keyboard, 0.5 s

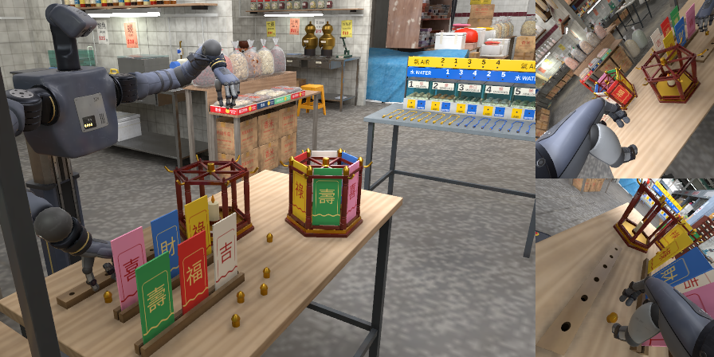R -399 594 925, 0 100 0, 61 0 79, 40, tips 15 19 124, 24 74 125, 6 74 125, -10 40 66, -22 39 59. L -162 301 1657, 0 100 0, -61 0 79, 40, tips 15 -19 124, 23 -75 126, 7 -74 125, -10 -41 66, -22 -39 60. Base. Camera 652, 0 34 94, 100 1 0

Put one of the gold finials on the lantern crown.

R> a1 f30 s4 q1 x10 thumb 0 5 0 index 0 -5 0 middle 0 -5 0 L> w1
